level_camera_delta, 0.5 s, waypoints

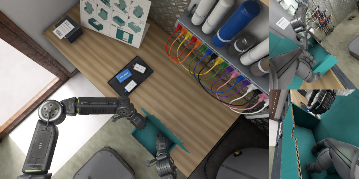R 135 1043 -68, 3 100 4, 1 -4 100, 38, tips 13 14 104, 20 64 105, 6 64 105, -8 34 55, -18 33 50. L 12 964 30, 1 100 3, -71 -1 70, 28, tips 13 -19 104, 18 -60 105, 3 -59 105, -10 -59 102, -23 -61 92. Base. Camera 1059, 0 98 22, 100 0 0

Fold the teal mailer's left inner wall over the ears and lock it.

R500514500502500500499t506501501i500500500m500500500r500500500l500500500 L500522502500500500499t500500500i500500500m500500500r500501500l500501500 B500500500
